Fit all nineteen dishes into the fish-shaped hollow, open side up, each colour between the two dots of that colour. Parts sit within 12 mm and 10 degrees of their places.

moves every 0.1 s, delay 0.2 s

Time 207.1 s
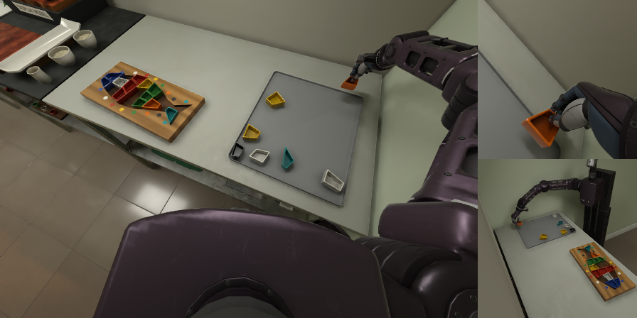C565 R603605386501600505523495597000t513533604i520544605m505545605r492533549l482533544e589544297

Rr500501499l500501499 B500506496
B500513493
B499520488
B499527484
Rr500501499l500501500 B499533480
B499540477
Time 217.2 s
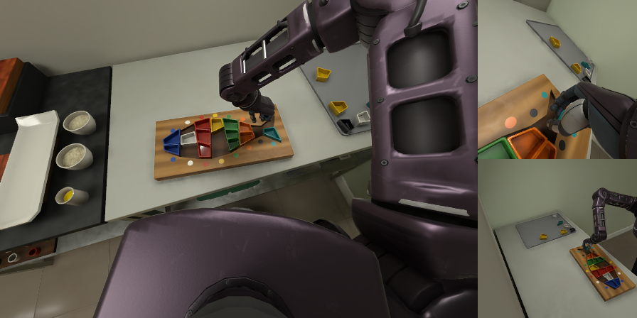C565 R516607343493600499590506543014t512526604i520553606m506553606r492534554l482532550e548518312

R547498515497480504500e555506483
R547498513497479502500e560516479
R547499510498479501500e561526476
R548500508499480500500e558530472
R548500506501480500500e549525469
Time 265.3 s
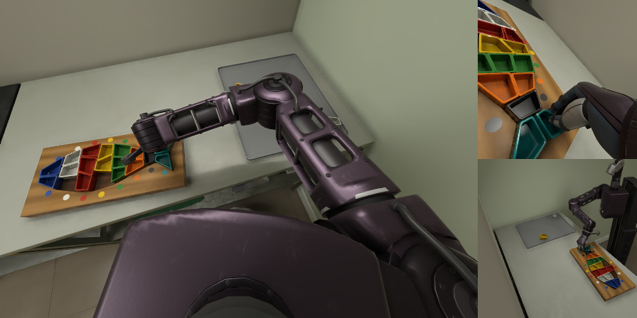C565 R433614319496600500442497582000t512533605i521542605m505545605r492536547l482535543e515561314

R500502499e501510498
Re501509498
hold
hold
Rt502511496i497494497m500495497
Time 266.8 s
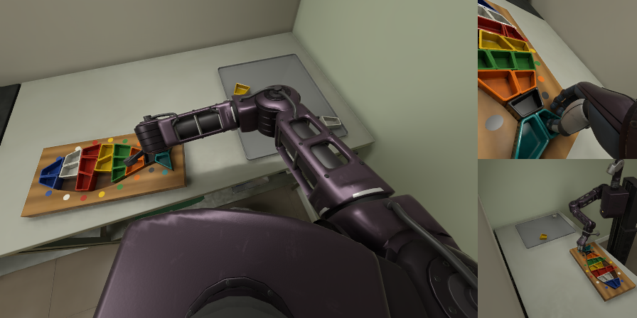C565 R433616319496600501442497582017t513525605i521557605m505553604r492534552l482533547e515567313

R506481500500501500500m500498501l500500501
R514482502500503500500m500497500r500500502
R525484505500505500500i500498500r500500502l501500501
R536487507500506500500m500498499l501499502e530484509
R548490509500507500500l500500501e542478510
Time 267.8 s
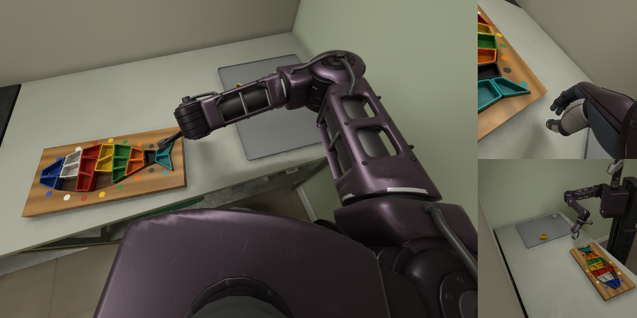C565 R465606326496600502457496590014t513525605i520552606m505553605r492534555l482533550e543550318

R558499512500508499500e552494486
R558500512500509499500e553497483
R558500511500509499500e552495479
R558499512501508499500e550494475
R557501511500508499500
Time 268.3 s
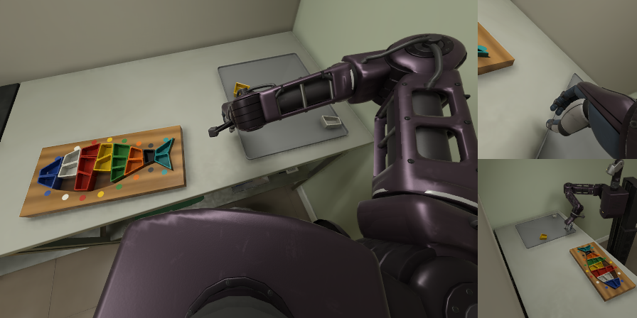C565 R495604332496600503471496596014t513525605i520552606m505553605r492534555l482533550e570544311

R557500512500508499500
R557499512500508499500
R557500512501508499500e539496464
R558500511501509499500
R557500511500509499500
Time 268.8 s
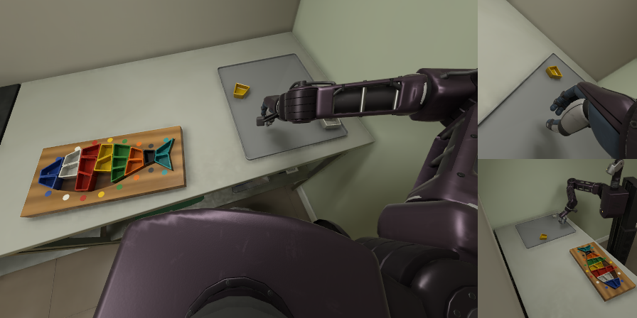C565 R525605339498600504484496599014t513525605i520552606m505553605r492534555l482533550e592543294

R557500512500508499500
R558499512500508499500
R558499512501508499500e519499467
R556500512501508499500e513498474
R553503511500508499500
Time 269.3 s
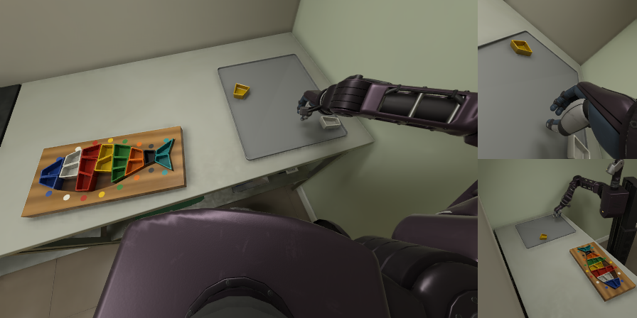C565 R554605345499600505499495600014t513525605i520552606m505553605r492534555l482533550e604543277

R549506510500508500500
R540510508500506500500
R532511507501505499500
R520512504501504499500
R511512502500503499500
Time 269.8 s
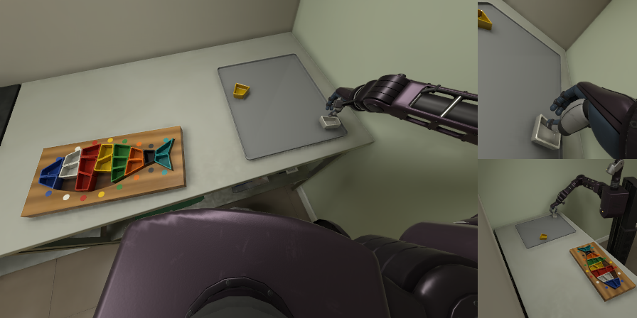C565 R577609350500600505510495599014t513525605i520552606m505553605r492534555l482533550e608545269

hold
R500503500
hold
hold
hold
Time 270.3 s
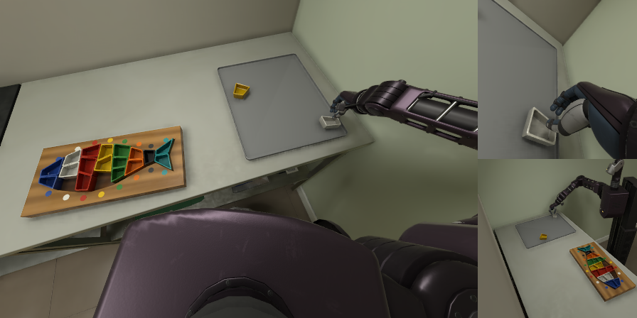C565 R581612350501600505513495599014t513525605i520552606m505553605r492534555l482533550e608546269

hold
hold
R498498500
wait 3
R498506500
R498512500
R499515500
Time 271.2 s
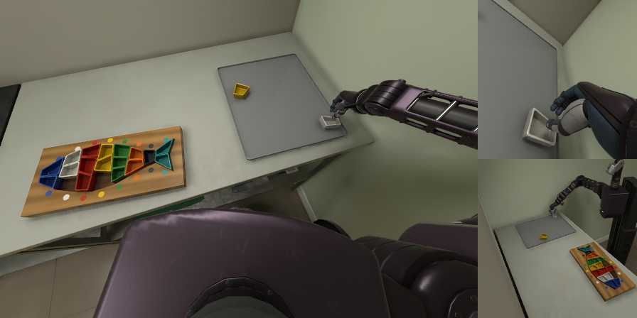C565 R580612351501600505513495599014t513525605i520552606m505553605r492534555l482533550e608546270

R499513500t500506500i500494500m500495500
R499509499
R499505499t500506500i500494500m500495500
Rt500506500i500494500m500495500
R499500500t500505500i500495500m500495500
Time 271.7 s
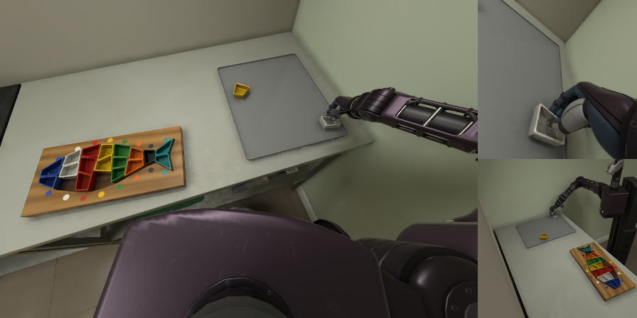C565 R580618351501600505513495599005t513530605i520548606m505548605r492534555l482533550e607549271

Rt500502499i500497499m500499500
R499499500t500507497i499495498m499498498r500500499l500500499
R499494499t501514494i498494497m499496497r500500497l500500498
R499487499t502517493i498493496m499494496l501500498e502493498
R499476499t502515494i498493497l501500498
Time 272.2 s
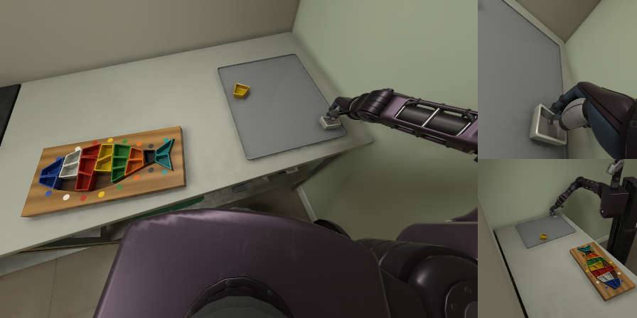C565 R580618351501600505513495599000t512533605i520544606m505546605r492534555l482533550e607549271

R499469500i498492497m500493497r500500498l501500498
R498470500r500500498
R499476500r500500498l500500498
R499486499
Rr500500498l500500498
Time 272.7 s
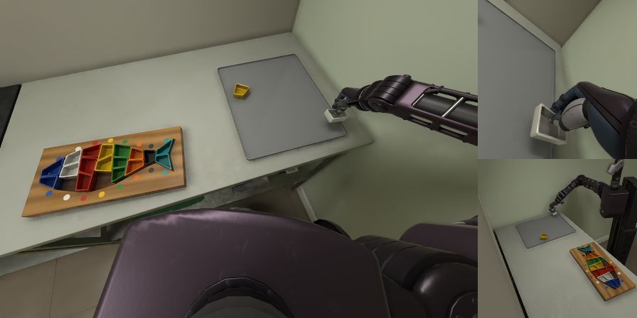C565 R580606351501600505513495599000t512534604i519544606m505545605r492534551l483533547e608544268

hold
R499500500
Rr500501498l500501498
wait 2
B500501505
Rr499501499l500501500 B500503514
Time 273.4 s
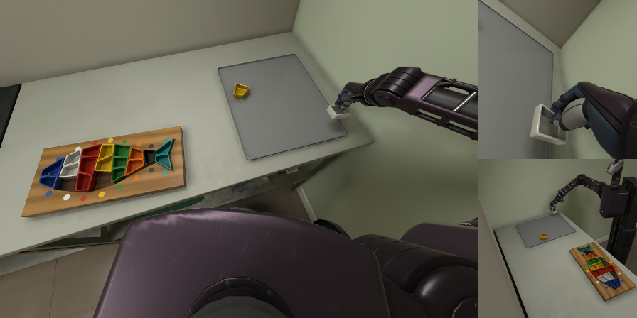C565 R580604351501600505513495599000t512534604i519544606m505545605r492535548l482534543e608544268

B500505525
B500507534
B500509543
B500510552
B500512560
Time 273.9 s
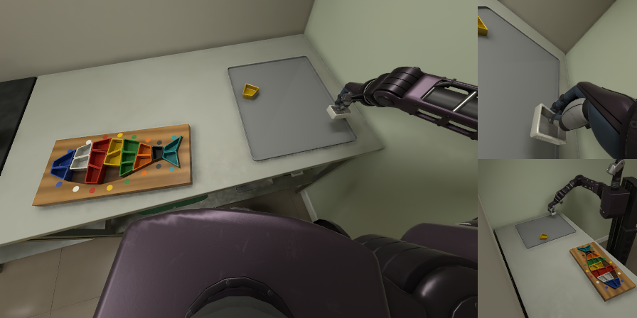C565 R580604351501600505513495599000t512534604i519544606m505545605r491535547l482535543e607544270

B501513566
B501514572
B500515576
B499516579
B500516581
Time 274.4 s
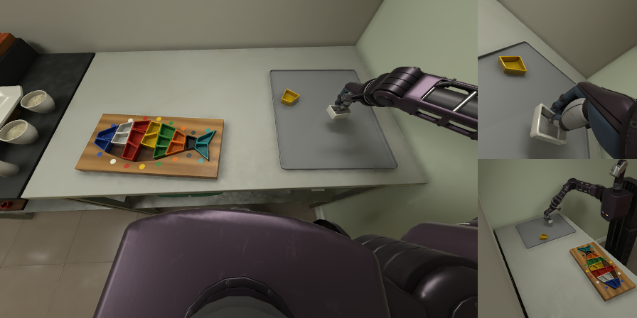C565 R580604351501600505513495599000t512534604i519544606m505545605r491535547l482535543e606544271

B500516582
B500516582
B500515578
B500514574
B500514570
